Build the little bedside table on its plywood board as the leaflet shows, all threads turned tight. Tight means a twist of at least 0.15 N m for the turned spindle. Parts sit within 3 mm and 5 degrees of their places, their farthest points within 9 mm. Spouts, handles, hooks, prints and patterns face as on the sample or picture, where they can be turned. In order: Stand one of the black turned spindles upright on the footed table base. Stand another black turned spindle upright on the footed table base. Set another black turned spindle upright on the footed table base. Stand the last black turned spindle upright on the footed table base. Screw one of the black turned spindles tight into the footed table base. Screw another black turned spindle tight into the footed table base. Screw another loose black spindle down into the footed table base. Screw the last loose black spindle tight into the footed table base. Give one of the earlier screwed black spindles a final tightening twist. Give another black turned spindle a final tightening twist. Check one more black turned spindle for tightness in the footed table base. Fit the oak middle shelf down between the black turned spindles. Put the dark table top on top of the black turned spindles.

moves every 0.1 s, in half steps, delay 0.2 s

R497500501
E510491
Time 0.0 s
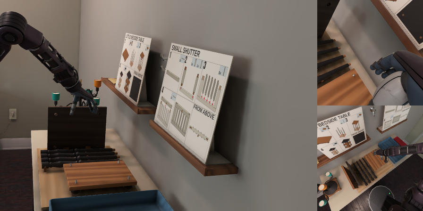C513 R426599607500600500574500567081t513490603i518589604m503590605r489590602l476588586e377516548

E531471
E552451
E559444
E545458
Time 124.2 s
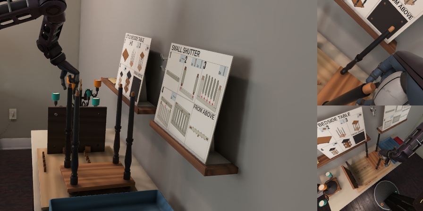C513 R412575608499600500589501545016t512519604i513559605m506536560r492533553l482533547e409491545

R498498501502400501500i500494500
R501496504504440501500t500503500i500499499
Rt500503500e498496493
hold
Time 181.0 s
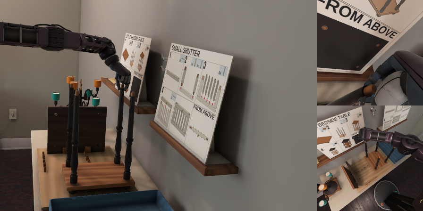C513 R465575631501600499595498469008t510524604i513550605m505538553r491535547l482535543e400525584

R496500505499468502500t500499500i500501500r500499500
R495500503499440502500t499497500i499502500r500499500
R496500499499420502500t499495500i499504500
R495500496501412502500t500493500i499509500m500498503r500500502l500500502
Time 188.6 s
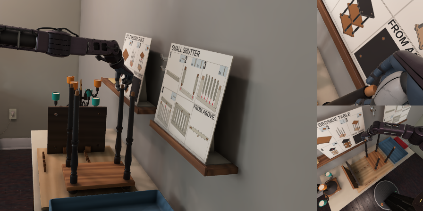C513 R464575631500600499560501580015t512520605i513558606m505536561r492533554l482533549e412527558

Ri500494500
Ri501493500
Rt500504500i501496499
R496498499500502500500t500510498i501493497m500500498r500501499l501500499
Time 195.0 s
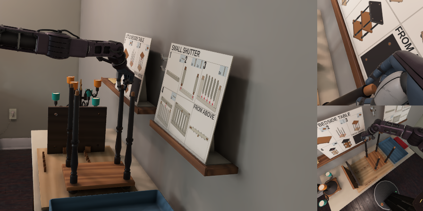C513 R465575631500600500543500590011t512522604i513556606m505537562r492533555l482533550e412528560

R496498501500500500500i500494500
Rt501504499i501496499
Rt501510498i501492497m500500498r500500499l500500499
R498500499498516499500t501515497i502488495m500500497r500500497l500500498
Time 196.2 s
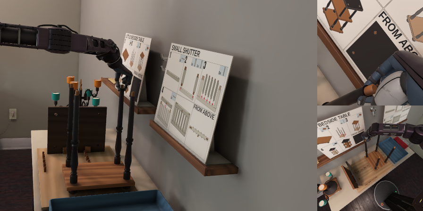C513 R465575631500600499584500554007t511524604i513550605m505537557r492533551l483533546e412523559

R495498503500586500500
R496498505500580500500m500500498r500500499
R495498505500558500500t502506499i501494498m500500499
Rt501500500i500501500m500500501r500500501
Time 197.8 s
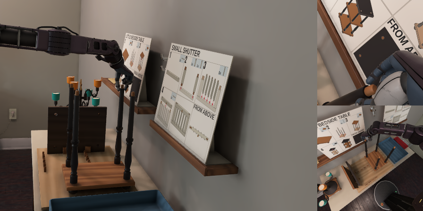C513 R464575631500600499561501579014t512520604i513558606m505536562r492533554l482533549e413526558

Rt500499500i501494500
Rt500501499i500497499
R498500499500502500500t501508498i501494498m500500499r500500499l500500499
Rt501514496i501490496m500500497r500500497l500500498
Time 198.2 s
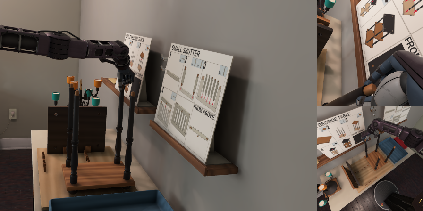C513 R464575631500600500525500597009t512523605i513552606m505536563r491534556l482533550e410529565

R498498501500508500500t501516496i502487495l501500498
R498498501498534499500m500500497l501500498
R496498501498564499500m500500497r500500498l501500498e516478450
R496498501501584498500t502514496r500500498
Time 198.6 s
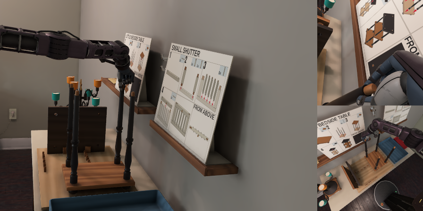C513 R464575631500600500527500596007t512524604i513551605m505537560r491534553l482533549e410529565

R496498501502592499500t503515496m500500497r500500498l500500498
R497498503502596501500
R497498503500596500500m500500497r500500498l500500498
R497498503500598500500
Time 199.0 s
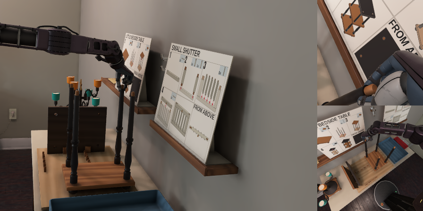C513 R464575631501600499570500571007t511524604i513551605m506537557r492534551l482533546e413524558

R497498503501598498500
R497498503501590498500t504514496m500501498r500501498l500501498
R497498503500582500500
R497498503500570500500
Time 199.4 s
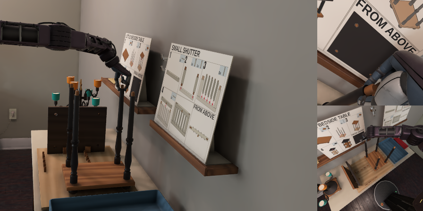C513 R465575631500600499599500514007t511524604i513551605m506537555r492534550l482533545e409522568

R495498503500542500500
hold
Rt506515496r500501499l500501500
R496498501501502502500
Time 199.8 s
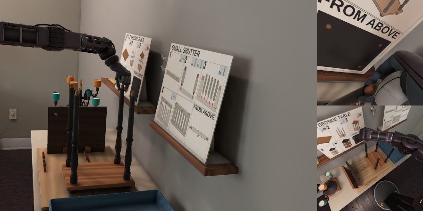C513 R465575631501600499595499470007t511525604i513551605m506538553r492534548l482534543e400525584

hold
hold
R495500505500498500500t504513496i502489496r500501500
R494500507500492500500t502506499i501495499
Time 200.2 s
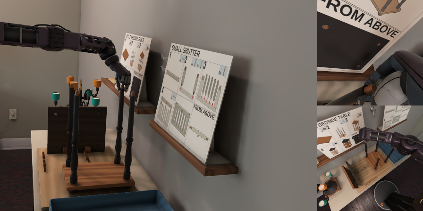C513 R465575631500600500595500468007t512524605i513551605m506538553r492535547l482535543e400525585

R496500507499468502500t500499500i500501500r500499500
R496500505499442502500t500497500i500502500r500499500
R496500501501424502500t500495500i500504500
R495498496501412502500t501494500i500507500m500500502r500500501l500500501
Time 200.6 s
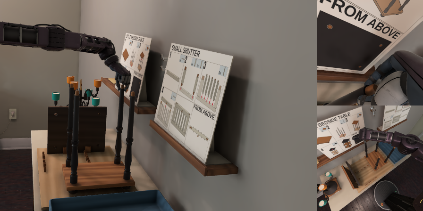C513 R465575632501600499597499476008t512525605i513552606m506538553r492536547l482535543e402524582

R495498496501406502500t501497500m500500504r500499505l501498504
R494498498502404501500m500498506l500499503e525504434
R496500501502404501500m500499506r500499503l500499504
R497498503502402501500m500500505r500500502l500499503
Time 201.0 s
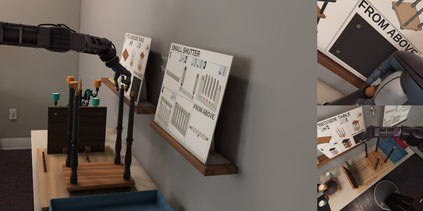C513 R464575631500600499595500531016t512519605i513558606m506538555r492535549l482535544e411523564

R498500501502404501500t500506500i500494500m500500504r500500504l501499504
R500498500500408500500
R498498501501424498500i500494500
R495500503501454498500t500499500i500494500
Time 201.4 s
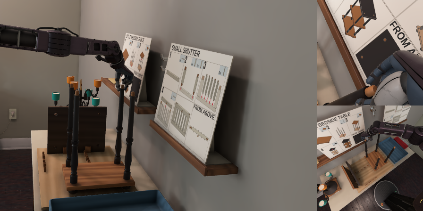C513 R464575631500600500557500582015t512520605i513559606m506537561r492534553l482533549e412527558

Rt500499500i500494500
R496500501500498500500i501494500
R496498501500502500500t500503499i500497499
Rt501509498i501493497m500500499r500500499l500500499
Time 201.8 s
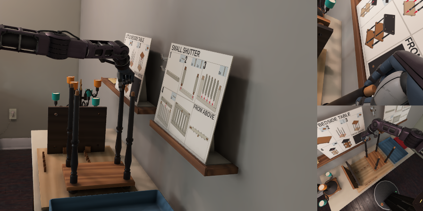C513 R464575631501600500525500597010t513521605i513551606m506536563r492534556l482533551e410529565

R498500499498502499500t501513497i502489496m500500497r500500497l500500498
Rt501514496i502488495
Ri502487495m500500497l501500498
R496498501m500500497r500500498l501500498
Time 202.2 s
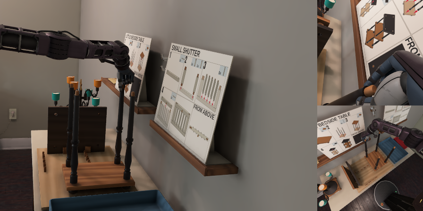C513 R464575631500600500526500596008t513523604i513550605m506536562r492534555l482533550e410529565

Rt501514496r500500498
Rm500500497r500500498l500500498
Ri502487495r500500498l500500498
Rm500500497r500500498
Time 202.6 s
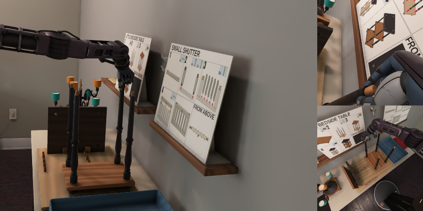C513 R464575631500600500527500596007t512523604i513549605m506536558r492534552l483533547e410529565

Rt502514496r500500498l500500498
R496496499
Rm500501498r499501498l500501498
hold
hold
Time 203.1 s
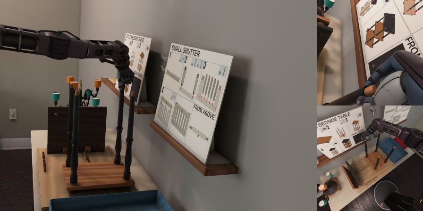C513 R464575631500600500527500596007t513523604i513549605m506537555r492534549l482533545e410529565

R496496499500520500500
R496498499500542500500
R496496499501554498500r500501499l500501499
R496496501501554498500e509482476
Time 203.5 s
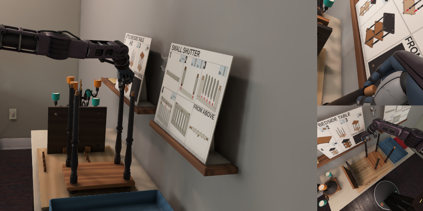C513 R464575631500600500530500595008t513523604i513549605m506538553r491534548l482534543e411529563

R496496501502554501500
R496496501502556501500
R498496501500556500500
R496496501500556500500e497480520
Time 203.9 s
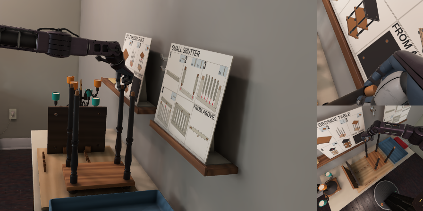C513 R464575631501600500562500578007t512524604i513550605m506538553r492535547l482535543e413526557

R496496501500554500500
R495496503500554500500
R496496501500554500500
R496496501500556500500
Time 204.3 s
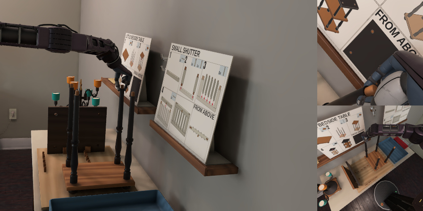C513 R464575631501600500586500551007t512524604i513550605m506538553r492535547l482535542e412523560

R496496501500556500500
R495496503500554500500
R493496502500554500500
R493496502500556500500
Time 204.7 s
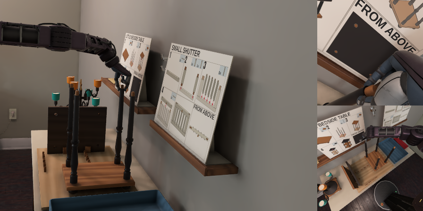C513 R465575631500600500599500516007t512524604i513550605m506538553r492535547l482535542e410522567

R495498503500556500500
R495498503500550500500
R493496502500534500500
hold
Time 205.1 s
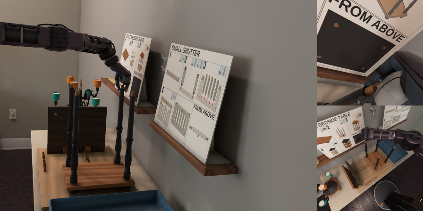C513 R465575631500600500598500479007t512524604i513550605m506538553r492535547l482535542e404524579

R498498499500494500500
hold
R497498497
hold
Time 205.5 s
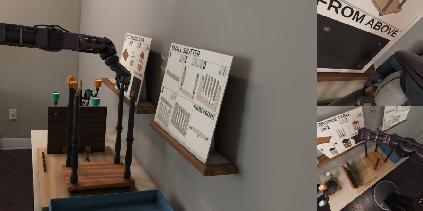C513 R465575632500600500594500466007t512524604i513550605m506538553r492535547l482535542e398525586

hold
Rt502509498i502491497r500501500
R496498501500492500500t500502500i500498500r500501500
R496498501500466500500t500498500i500502500r500499500
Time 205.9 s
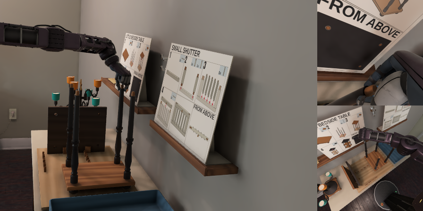C513 R465575632500600500595500469007t512524604i513550605m506538553r492535547l482535542e400525585

R496500501500438500500t500496500i499503500r500499500
R496500499500418500500t500494500i500508500m500500501r500499501l500500501
R497500497502408501500i500508500m500500502r500500503l501498502
R496498499502406501500t500499500i500505500m500499506r500499503l500499503e530500421
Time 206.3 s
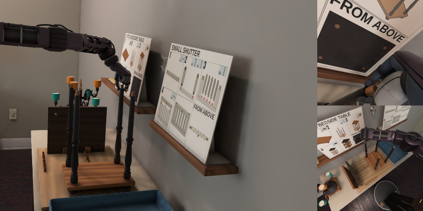C513 R465575632500600500599500488011t512522604i513552606m506538553r492535547l482535542e405524576

R496498501500404500500t500501500m499500505r500499505l501498504
R496498501500402500500m499500505l500499505
R498500501502402501500t500503500i500496500m500500505r500500505l500500505
R500500500502406501500t500505500i500494500l500500503
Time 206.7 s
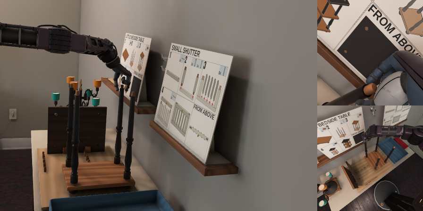C513 R464575631500600500588500548017t512518604i513559606m506537558r492534550l482533546e412524560

R500498500500410500500t500505500i500494500m500500502
R495500503500428500500t500505500i500493500
R493500504501460498500t500504500i501493500
Rt500502500i500498499
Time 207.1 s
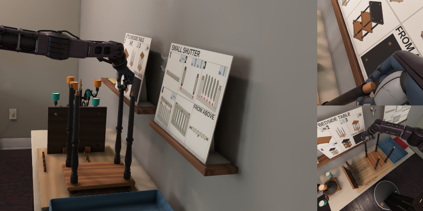C513 R465575631499600500542500591010t513523604i513554606m506537562r492534555l482533550e411529561

Rt501505499i501494498
R496500499500502500500t502511497i502489496m500500497r500500498l500500498
Rt502514496i503485495l501500498
Rt502513496r500500497
